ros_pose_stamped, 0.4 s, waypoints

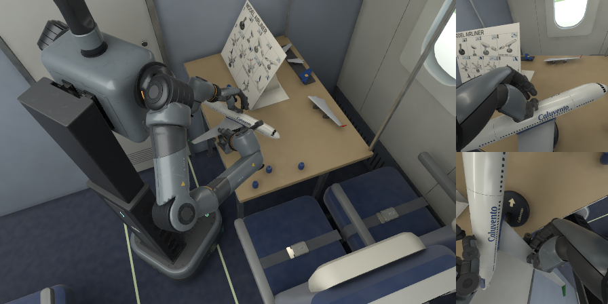R 255 -217 981, 38 91 -17, -9 -15 -98, 0, tips 14 42 122, 24 58 124, 6 57 124, -14 43 57. L 356 -243 1014, 0 -42 -91, -100 5 -2, 10, tips 21 -46 118, 26 -72 125, 6 -74 125, -13 -41 65. Base. Camera -320 -660 1939, 44 33 -84, 52 -85 -6
right_pose: {position: {x: 0.2551, y: -0.2168, z: 0.9806}, orientation: {x: -0.749, y: 0.160, z: -0.117, w: 0.633}}
right_gripper: {position: 0.0000}
right_thumb: {thumb_x: 0.0140, thumb_y: 0.0419, thumb_z: 0.1220}
right_index: {index_x: 0.0245, index_y: 0.0576, index_z: 0.1245}
right_middle: {middle_x: 0.0056, middle_y: 0.0571, middle_z: 0.1240}
right_ring: {ring_x: -0.0136, ring_y: 0.0429, ring_z: 0.0566}
left_pose: {position: {x: 0.3557, y: -0.2429, z: 1.0136}, orientation: {x: 0.672, y: -0.709, z: 0.156, w: 0.148}}
left_gripper: {position: 0.0101}
left_thumb: {thumb_x: 0.0213, thumb_y: -0.0463, thumb_z: 0.1177}
left_index: {index_x: 0.0258, index_y: -0.0719, index_z: 0.1252}
left_middle: {middle_x: 0.0056, middle_y: -0.0739, middle_z: 0.1248}
left_ring: {ring_x: -0.0132, ring_y: -0.0406, ring_z: 0.0648}
base: {forward: 0.0000, left: 0.0000, turn_left: 0.000}

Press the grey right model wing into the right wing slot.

right_pose: {position: {x: 0.2554, y: -0.2173, z: 0.9810}, orientation: {x: -0.748, y: 0.157, z: -0.120, w: 0.633}}
right_gripper: {position: 0.0001}
right_thumb: {thumb_x: 0.0263, thumb_y: 0.0894, thumb_z: 0.0854}
right_index: {index_x: 0.0224, index_y: 0.0292, index_z: 0.1091}
right_middle: {middle_x: 0.0056, middle_y: 0.0314, middle_z: 0.1069}
right_ring: {ring_x: -0.0135, ring_y: 0.0430, ring_z: 0.0568}
left_pose: {position: {x: 0.3501, y: -0.2440, z: 1.0065}, orientation: {x: 0.672, y: -0.710, z: 0.150, w: 0.150}}
left_gripper: {position: 0.0796}
left_thumb: {thumb_x: 0.0146, thumb_y: 0.0156, thumb_z: 0.1189}
left_index: {index_x: 0.0270, index_y: -0.0838, index_z: 0.1246}
left_middle: {middle_x: 0.0056, middle_y: -0.0845, middle_z: 0.1241}
left_ring: {ring_x: -0.0132, ring_y: -0.0407, ring_z: 0.0665}
